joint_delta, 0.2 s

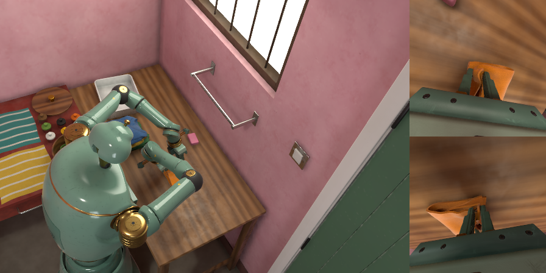R joints 102 -9 -109 93 -143 91 -100, 458 110 36, 39 2 -92, -4 100 0, 15. L joints 104 34 -110 99 -114 63 53, 553 110 35, 18 -24 -95, 2 -97 25, 24. Torso joints 221. Base. Camera -169 -821 1672, 43 47 -77, 82 -56 12

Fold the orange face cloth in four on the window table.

R499500500498500499499509
